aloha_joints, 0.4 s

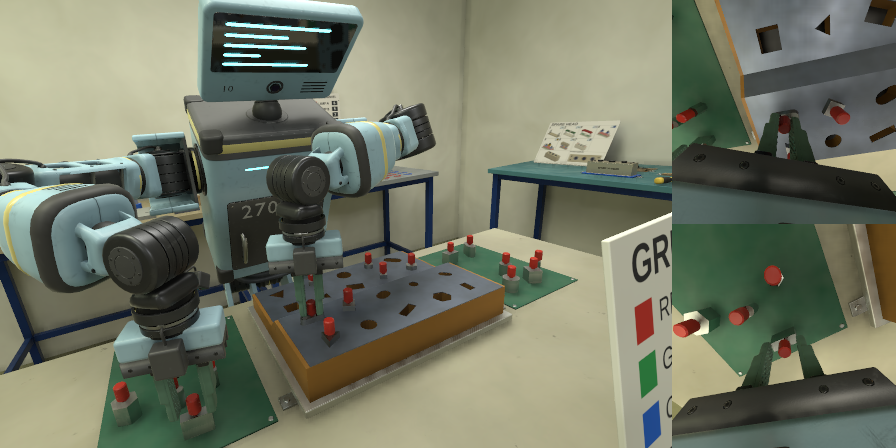R joints 122 47 -105 92 -86 79 -120, 544 -280 46, 0 1 -100, 27 96 1, 34. L joints 126 -4 -103 74 -75 81 -129, 490 -85 94, -1 0 -100, 41 91 0, 15. Torso joints 419. Base. Camera 945 -258 378, -85 43 -29, 47 88 -7
[2.205, -0.064, -1.793, 1.291, -1.313, 1.405, -2.255, 0.14, 2.124, 0.813, -1.834, 1.612, -1.495, 1.380, -2.091, 0.31, 0.419, 0.000, 0.000, 0.000]

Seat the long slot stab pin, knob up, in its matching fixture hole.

[2.206, -0.064, -1.793, 1.291, -1.312, 1.406, -2.255, 0.31, 2.124, 0.813, -1.833, 1.612, -1.495, 1.381, -2.091, 0.10, 0.419, 0.000, 0.000, 0.000]
